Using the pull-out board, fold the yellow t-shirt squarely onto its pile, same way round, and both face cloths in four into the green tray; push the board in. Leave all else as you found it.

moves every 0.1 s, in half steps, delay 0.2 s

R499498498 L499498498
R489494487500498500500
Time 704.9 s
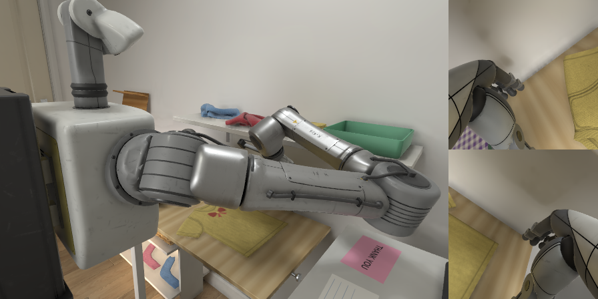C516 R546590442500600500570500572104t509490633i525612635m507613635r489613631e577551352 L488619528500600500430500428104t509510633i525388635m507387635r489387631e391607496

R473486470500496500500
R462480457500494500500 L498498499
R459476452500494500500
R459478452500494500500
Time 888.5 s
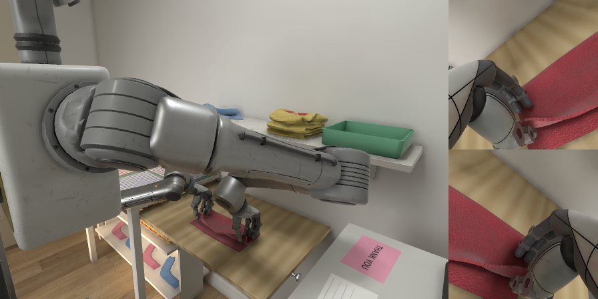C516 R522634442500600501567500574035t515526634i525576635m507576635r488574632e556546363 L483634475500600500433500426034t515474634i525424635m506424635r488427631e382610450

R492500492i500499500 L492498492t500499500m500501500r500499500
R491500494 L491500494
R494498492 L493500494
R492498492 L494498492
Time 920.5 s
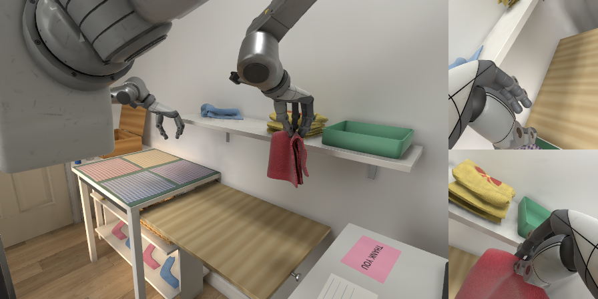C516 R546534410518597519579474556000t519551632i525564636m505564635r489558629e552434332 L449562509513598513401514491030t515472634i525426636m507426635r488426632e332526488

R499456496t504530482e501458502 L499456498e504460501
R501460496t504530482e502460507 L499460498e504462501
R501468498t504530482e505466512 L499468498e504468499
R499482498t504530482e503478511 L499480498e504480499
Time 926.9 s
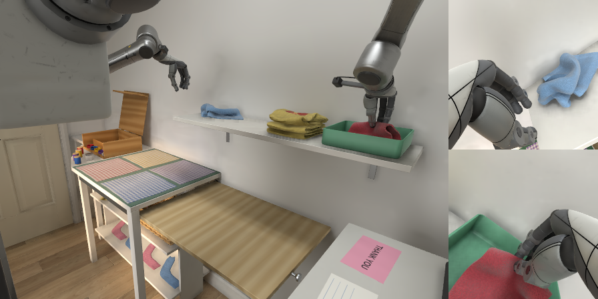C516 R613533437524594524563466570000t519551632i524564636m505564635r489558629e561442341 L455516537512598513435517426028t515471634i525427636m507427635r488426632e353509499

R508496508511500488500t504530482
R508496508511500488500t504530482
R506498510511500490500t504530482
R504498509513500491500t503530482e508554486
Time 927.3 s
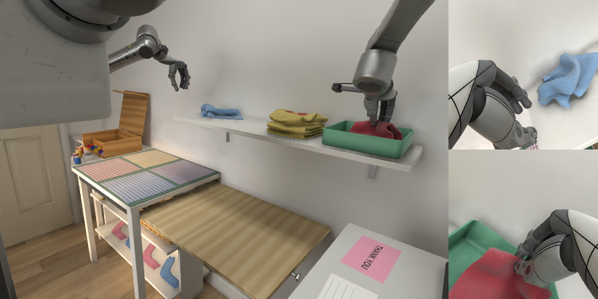C516 R616533439530590531560457567000t519551632i524564636m505564635r489558629e563449336 L456515537512598513435517426028t515471634i525427636m507427635r488426632e353509499

R503500511513498489500t503530482e508572477
R504500507511500488500t503530482e506586470
R505500505511500490500t503530482e502600469 Le506502502
R506500502508500492500t503530482e497600470
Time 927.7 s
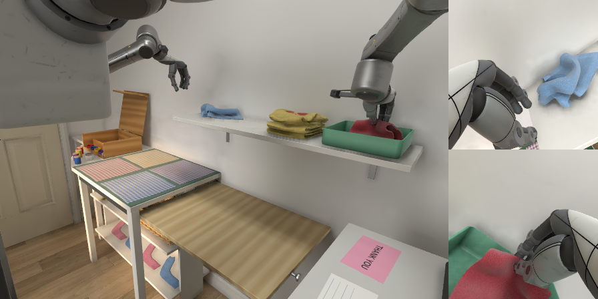C516 R617532442536585538557448564000t519551632i524564636m505564635r489558629e565459332 L455515537512598513435517426028t515471634i525427636m507427635r488426632e353509499

R506502500508500494500t503530482e495582480
R502504499505500495500t503530482e494560490
R498506499t503530482e496538499
R499506498500500500500t503530482e498520501
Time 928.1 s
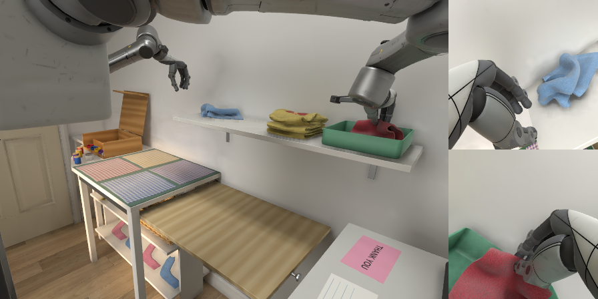C516 R619533443540581542554442561000t519551632i524564636m505564635r489558629e564477326 L456515537512598513435517426028t515471634i525427636m507427635r488426632e353509500

R496508499497500503500t503530482e500508508
R497508497497500503500t503530482e501496511
R494510498495500505500t503530482e502492515
R497510497494500507500t503530482
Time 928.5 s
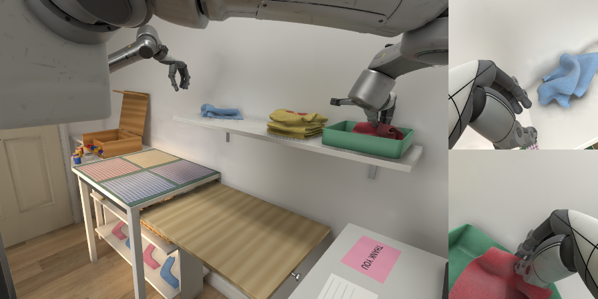C516 R619535443540582541555443561000t519551632i524564636m505564635r489558629e564482325 L456516537512598513435517426028t515471634i525427636m507427635r488426632e353509500

R495512497494500507500t503530482
R497510497494500507500t503530482
R497506497t503530482
Rt503530482
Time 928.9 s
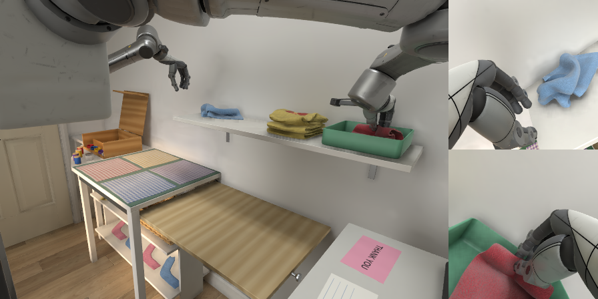C516 R618537442536585537557448563000t519551632i524564636m505564635r489558629e564480326 L456515537512598513435517426028t515471634i525427636m507427635r488426632e353509500

Rt503530482
Rt503530482
R499500498498500501500t503530482
R499504498495500503500t503530482
R497506497492500506500t503530482
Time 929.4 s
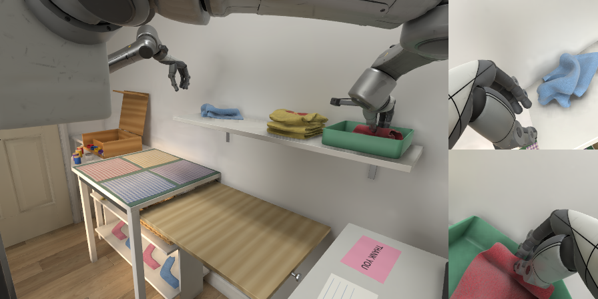C516 R618538442535586536558449564000t519551632i524564636m505564635r489558629e564479327 L455515537512598513435517426028t515471634i525427636m507427635r488426632e353509499

R496508499492498508500t503530482
R498508499492500508500t503529483
Rt501517491i498482493m501494497r500503501
R497504497t498495500i500497498m501502499r500509502
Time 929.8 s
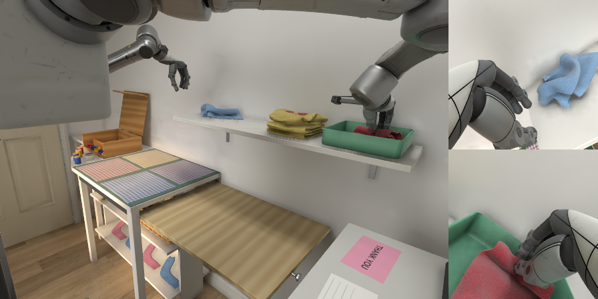C516 R618539442531589532560455567000t519551632i524564636m505564635r489558629e565475329 L455515537512598513435517426028t515471634i525427636m507427635r488426632e353509500

Rt497481502i500505499m501506500r500512502
Rt496479503i499506499m501507500r500511501
Rt497481503i499506500m500506501r500505501
Rt498486502i500504500
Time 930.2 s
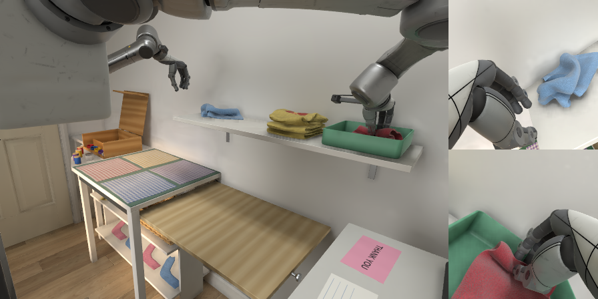C516 R618540442530590530561457567012t517540633i525568635m506568635r489568631e565474330 L455515537512598513435517426028t515471634i525427636m507427635r488426632e353509500

Rt498488501i500501500
Rt498489501i500499500m500499500
hold
Rt500504500i500497499m500498499r500497500
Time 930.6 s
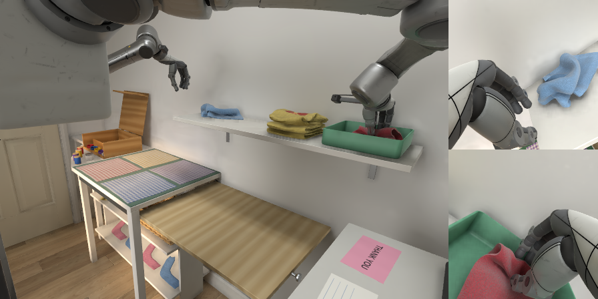C516 R618539442530590530561457567026t515530633i525572635m506573636r489572632e565474330 L455515537512598513435517426028t515471634i525427636m507427635r488426632e353509500

Rt501516496i499492497m500496498r500495500
Rt502524492i499487496m500493497
R499500498t501519493i499490497
Rt500509498i500495499m500497500r500498499
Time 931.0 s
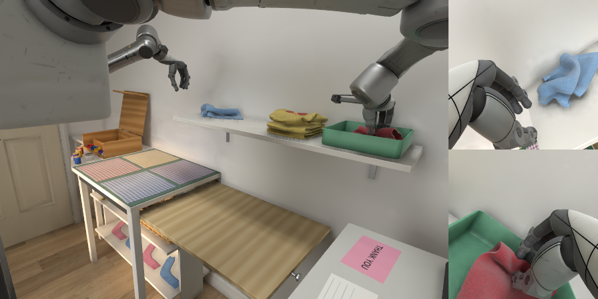C516 R617540442530590530561457567012t517539632i524566634m506569634r489568632e565474330 L455515537512598513435517426028t515471634i525427636m507427635r488426632e353509500

R497494497t499502500i500497499m500499500
R497492497t498499501i500498500m500499500r500498500
R498486499t498497501i500499500m500499500r500497500
R498482499502500499500t498495502i500500501m500499501
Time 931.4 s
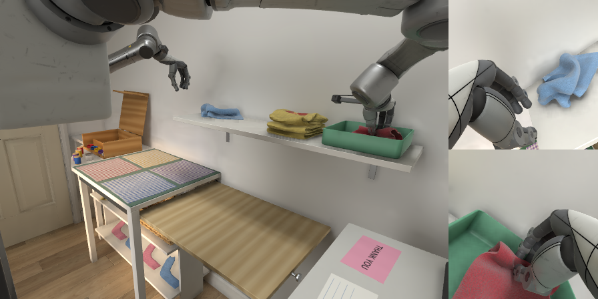C516 R618539442530590530561457567006t518544631i525565634m506567634r489566631e565474330 L456515537512598513435517426028t515471634i525427636m507427635r488426632e353509500

R500478500t499495502i500501501m500500501
R499476498502500499500
R497472497t499498501m500499500r500499500
R495470495
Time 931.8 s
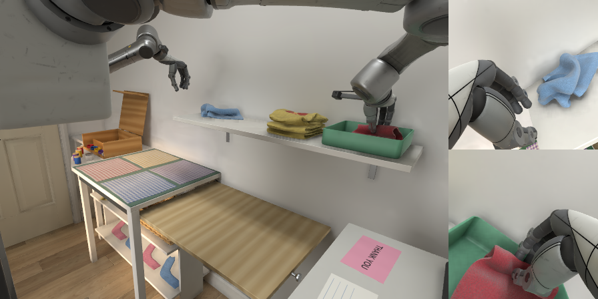C516 R618536442531590531560456566012t517539633i525566635m506567635r489563631e565473329 L456515537512598513435517426028t515471634i525427636m507427635r488426632e353509500

R494466490498500501500t500499500r500499500
R491462487495500505500t499496500i500502500m500502500r500507500
R488458484494500507500t499493500i500505500m500505500r500509500
R484458481494498507500t499494501
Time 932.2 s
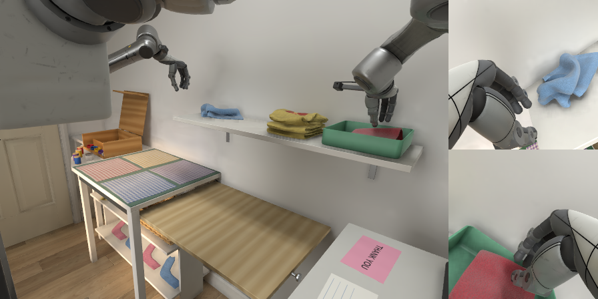C516 R617530441530590531561457567013t516537634i525566635m506566635r489562631e565469328 L456515537512598513435517426028t515471634i525427636m507427635r488426632e353509500

R483460479492498508500
R484464475492500508500
R479468470492500508500
R476474465492498508500
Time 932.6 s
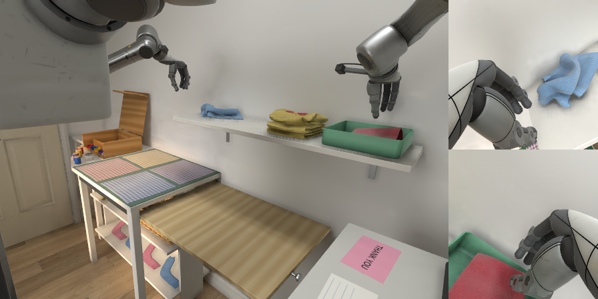C516 R614522437525593526562463569025t515530635i525571635m506571635r489571631e564461325 L455515537512598513435517426028t515471634i525427636m507427635r488426632e353509500

R474478458490498508500
R472480456492498508500
R475480454491498510500
R475482454491498510500
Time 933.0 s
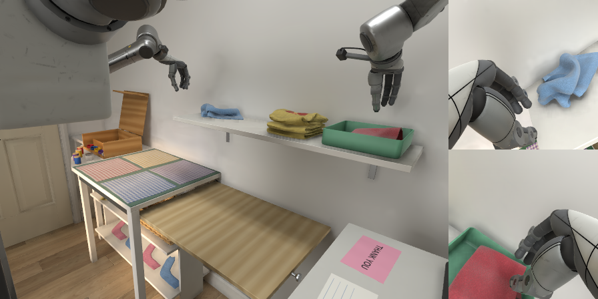C516 R609517430520596521563471572025t515530635i525571635m506571635r489571631e563456319 L456515537512598513435517426028t515471634i525427636m507427635r488426632e353509500

R472482456490498508500
R472482456490498508500
R472480456492498508500
R475482461492498508500
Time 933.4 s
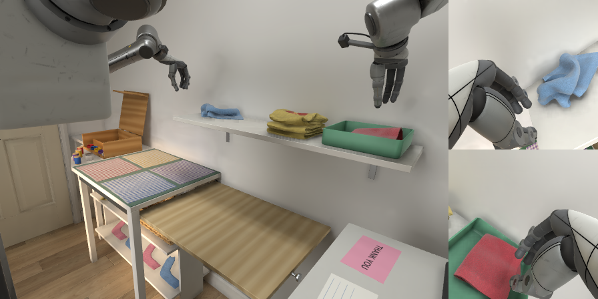C516 R604514420515598515564479574025t515530635i525571635m506571635r489571631e561452312 L456515537512598513435517426028t515471634i525427636m507427635r488426632e353509500

R484488475
hold
hold
R498500499
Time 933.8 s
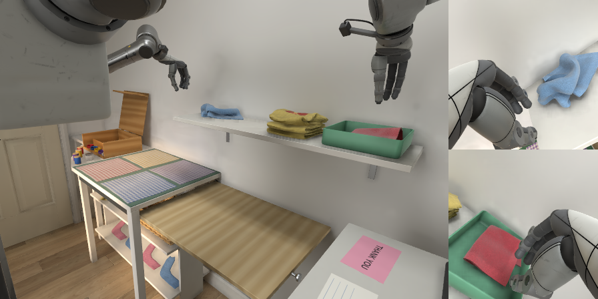C516 R600511413510599510564485575025t515530635i525571635m506571635r489571631e558449306 L455515537512598513435517426028t515471634i525427636m507427635r488426632e353509500

hold
R498502499r500501500
R504514509499500502500
R507526520497502503500i500501500m500501500e514510541
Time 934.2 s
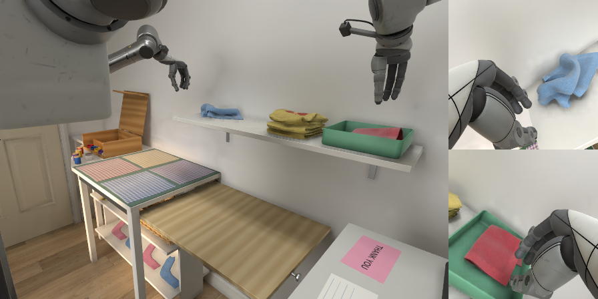C516 R600511414510599510564486575025t515530635i525571635m506571635r489571631e558449306 L456516537512598513435517426028t515471634i525427636m507427635r488426632e353509500

R509534527497502503500
R511534528497502503500t500499499r500501500
R512536526497502503500
R509534523498502501500t500499500m500501501
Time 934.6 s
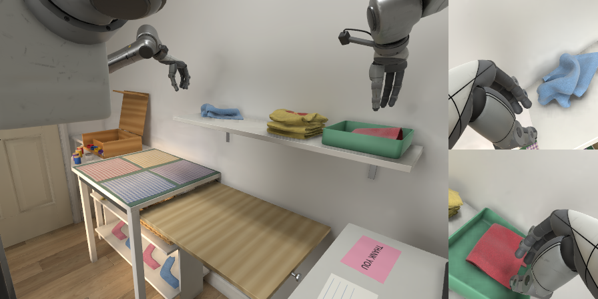C516 R602517418508599508565489575026t515530635i525572635m506572635r489572631e560451311 L456515537512598513435517426028t515471634i525427636m507427635r488426632e353509500

R507532522498502501500i500501500m500501500
R507532520498502501500
R506534516498502501500
R505536514498502501500
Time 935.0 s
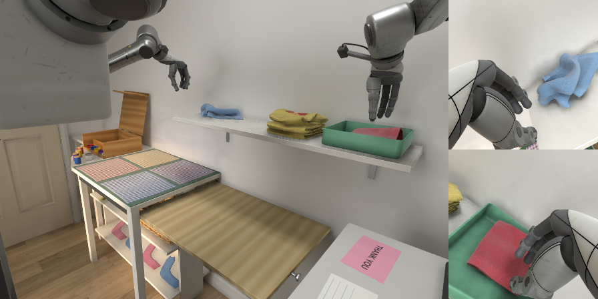C516 R604524423505600506566492574028t515529634i525572635m506572635r489573631e563455318 L456515537512598513435517426028t515471634i525427636m507427635r488426632e353509500

R504534509498500501500
R502532507498500501500
R500530506499500502500
R499528504499500502500
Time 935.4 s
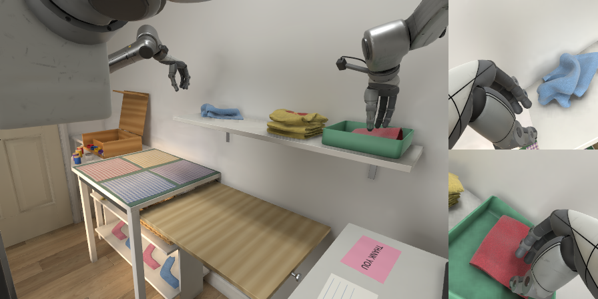C516 R606532426504600504567495574028t515529634i525573635m506573635r489573631e564459324 L456516537512598513435517426028t515471634i525427636m507427635r488426632e353509500

R498516499
R498504499
hold
hold
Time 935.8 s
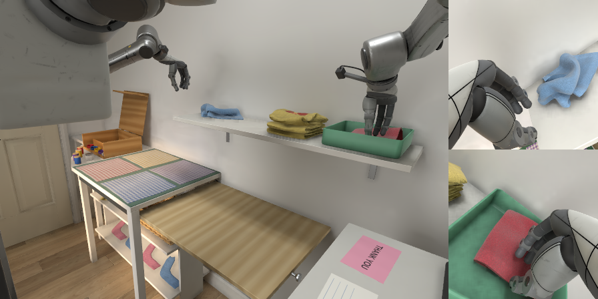C516 R606537427502600503567496574028t515529634i525573635m506573635r489573631e564462326 L456515537512598513435517426028t515471634i525427636m507427635r488426632e353509500

hold
hold
hold
R496496501
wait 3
R498506499t500499500m500501500r500501500
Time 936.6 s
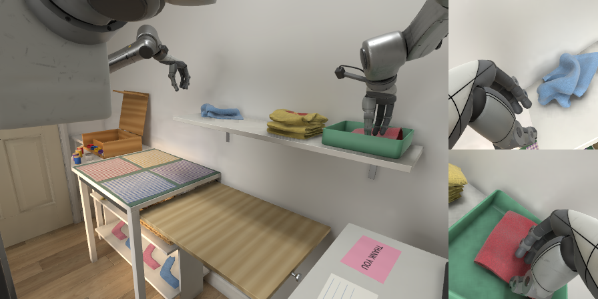C516 R606537427503600503567496574028t515529634i525573635m506573635r489573631e564462326 L456515537512598513435517426028t515471634i525427636m507427635r488426632e353509500

R498512499i500501500
R498516499r500501500
R500514500t500498500i500501500m500501500r500501500
R499514502501500498500r500501500
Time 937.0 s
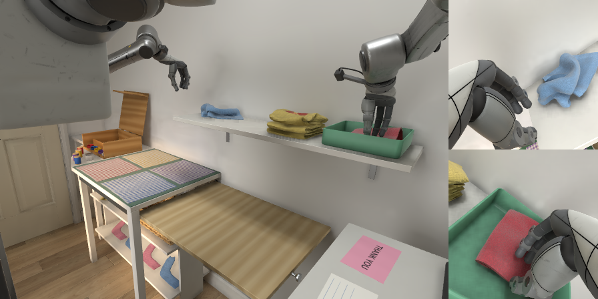C516 R606539428503600503567496574029t515528634i525573635m506573635r489574631e564462327 L456515537512598513435517426028t515471634i525427636m507427635r488426632e353509500

R498514501i500501500m500501500r500501500
R496516501502500499500r500501500
R498514499
R498510499m500501501
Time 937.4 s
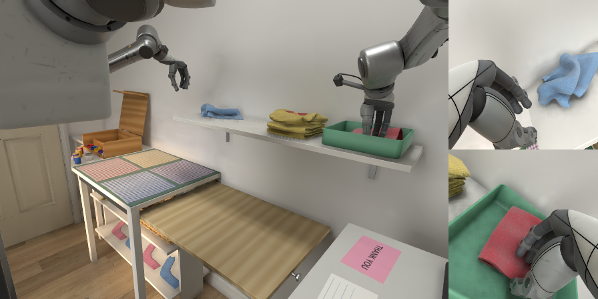C516 R606542428503600504567495574032t515527634i525574635m506574635r489575631e565464328 L456515537512598513435517426028t515471634i525427636m507427635r488426632e353509499

Ri500501501m500502501
hold
Ri501502501r500501500
hold
Rm501503502
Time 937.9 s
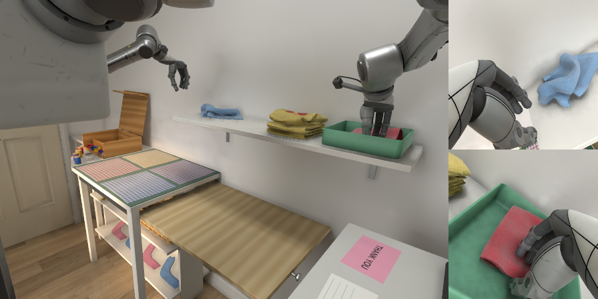C516 R606543428504600505567494574031t515527634i524574635m506574635r489575631e565465328 L455515537512598513435518426028t515471634i525427636m507427635r488426632e353509500

R496508499i500503501
R496510499t500502500i500500501m500501501r500499500
Rt501505500i500495500m500496500r500496500
R498510499498500501500t501505500i500494500m500495500
Rt501505500i500494499r500496500
Rt501504500i500494500m500496501r500496500
Rt501504500i500494500m500496501r500496500
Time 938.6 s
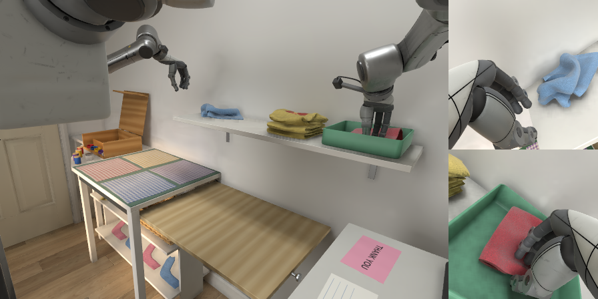C516 R606543429504600505567493574023t515531634i525570636m506570635r489572631e565465328 L455515537512598513435517426028t515471634i525427636m507427635r488426632e353509500

Rt501505500i500500499m500496500r500496500
Rt501505500i500501499m500495500r500495500
Rt501506500m500495500r500496500
Rt501506500i500501501m500499500r500495500
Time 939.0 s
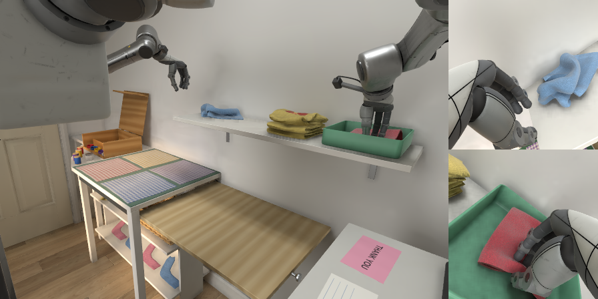C516 R606543429504600505567493574017t516535635i525568635m506567635r489567631e565465328 L455515537512598513435518426028t515471634i525427636m507427635r488426632e353509500

Rt501507499m500500499r500495500
Rt501505498m500498499r500498500
Rt502519493i499492497m500493498r500499500
Rt504532486i498483494m499489497
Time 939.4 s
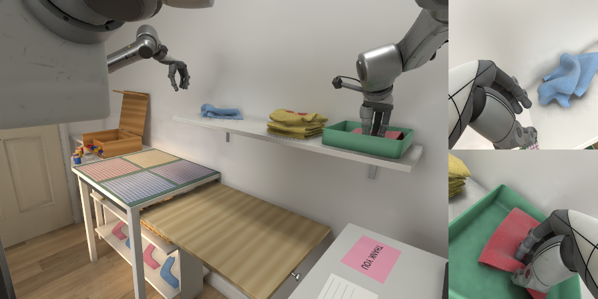C516 R606543429504600505567493574014t516537635i525569636m507566635r489561631e565465328 L455515537512598513435518426028t515471634i525427636m507427635r488426632e353509500

Rt505537480i498478491m499487495
Rt504533482
Rt504532482i497482493
Rt504532482
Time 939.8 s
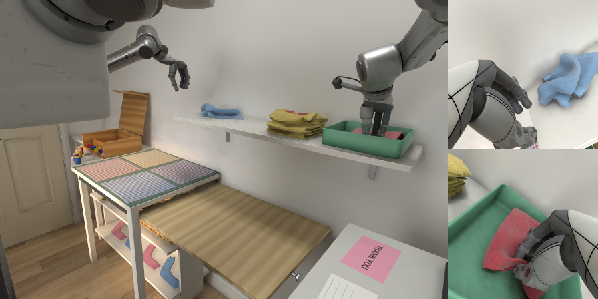C516 R606543429504600505567494574001t518547632i525564634m506563634r489561631e565465328 L455515537512598513435517426028t515471634i525427636m507427635r488426632e353509500

Rt504532482
Rt504532482i498482492r500499500
Rt504532482i498481492m500488495
R499508496t504532482
R499494496501500498500t504532482
R501478498503500497500t504532482
R504464501505500495500t504532481
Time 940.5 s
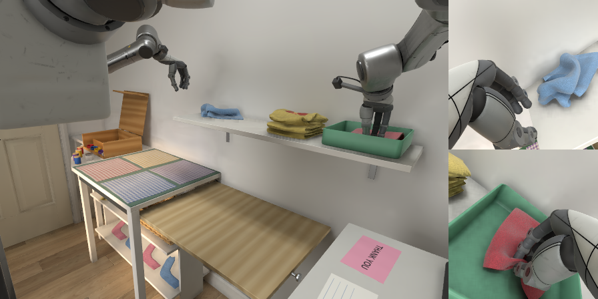C516 R606543429504600505567494574000t518548632i525564634m506563634r489560631e565465328 L455515537512598513435517426028t515471634i525427636m507427635r488426632e353509500

R503456503505500495500t504532481
R503452503505500495500t504532482e498478499
R503450505505500495500t504532482
R504448507505500495500t504532482
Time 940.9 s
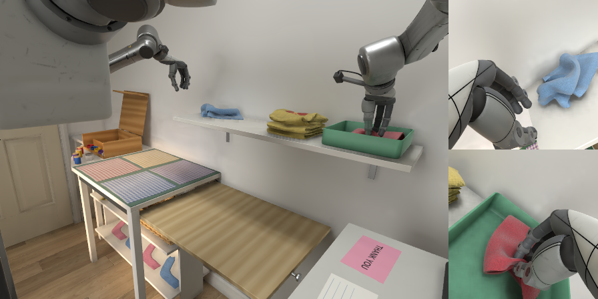C516 R607537429507599508567490574000t518548632i525564634m507562634r489560631e564462326 L456515537512598513435517426028t515471634i525427636m507427635r488426632e353509500

R504448507505500495500t504532482
R504446507505500495500t504532482
R505446505505500495500t504532482
R505446505505500495500t504532482
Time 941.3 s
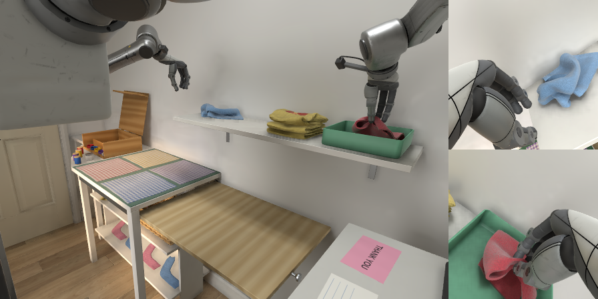C516 R608527431510599511566485573000t518548632i525564634m507562635r489560631e564458325 L455515537512598513435517426028t515471634i525427636m507427635r488426632e353509500

R505452505503500495500t504532482
R501468504503500497500t504532482
Rt504532482
Rt504532482m499488495
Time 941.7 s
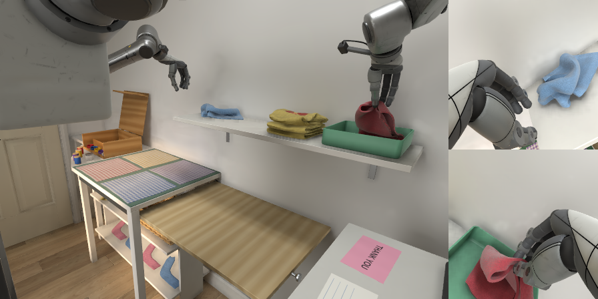C516 R610516433514598515566480573000t518548632i525565634m507562635r489560631e563454324 L456515537512598513435517426028t515471634i525427636m507427635r488426632e353509500

Rt504532482
Rt504532482
Rt504532482r500499500
R499498498t504532482
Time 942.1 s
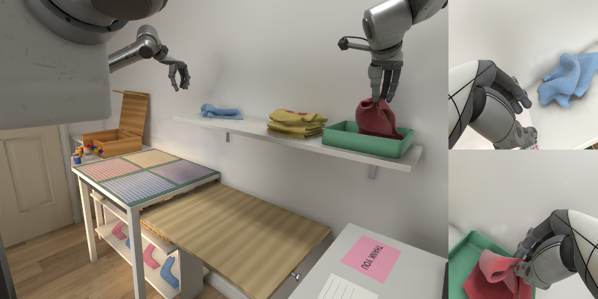C516 R610515433514598515566479573000t518548632i526565634m506562635r489560631e563454324 L456515537512598513435517426028t515471634i525427636m507427635r488426632e353509500

Rt504532482
R499494498t504532482
R497476497501500498500t504532482i496480492
R495454497t504532482
R493442496502500499500t504532482 L497498497
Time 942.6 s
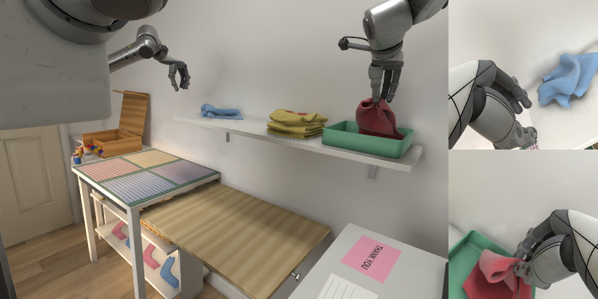C516 R610515433514598515566479573000t518548632i526565635m506562635r489559631e563454324 L456515537512598513435517426028t515471634i525427636m507427635r488426632e353509500

R493440496502500499500t504532481i498479491
R495440497t504532481
R495440495502500499500t504532481
R494442492t504532481
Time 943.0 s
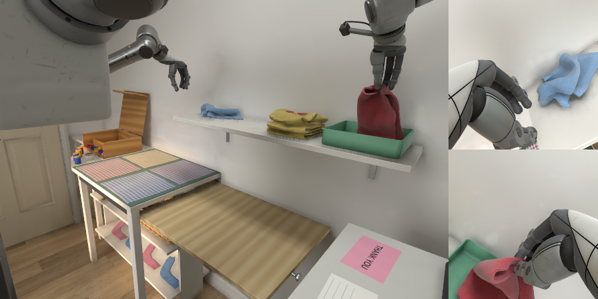C516 R610504433516597517565477572000t518549632i523565635m506562635r489559631e562450322 L455515537512598513435517426028t515471634i525427636m507427635r488426632e353509500

R490444491501500498500t504532481
R485446488501500498500t504532481
R482448483503500497500t504532481
R477450477t504532481
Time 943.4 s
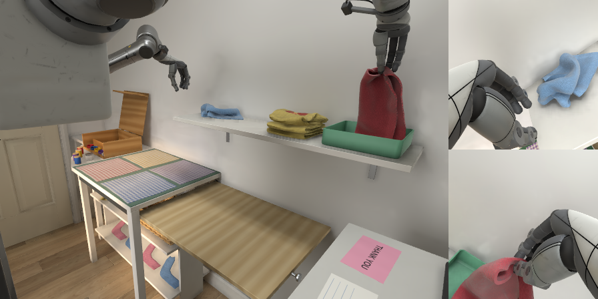C516 R609493432516597517565476572000t518549632i524565635m506562635r489559631e561446320 L456515537512598513435517426028t515471634i525427636m507427635r488426632e353509500

R475452475502500499500t504532482m500488495e490476481
R474456475502500499500t504532482
R472462474t504532481
R470474472t504532481
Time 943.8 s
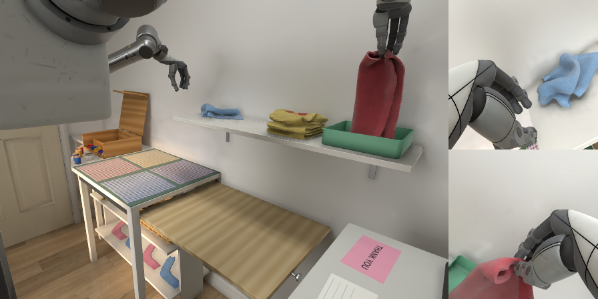C516 R605483428518596519565474572000t518549632i524565635m506562635r489559631e559442315 L455515537512598513435517426028t515471634i525427636m507427635r488426632e353509499

R469484467501500498500t504532481
R465492466t504532481
R464496464t504532481
R464500464t504532481
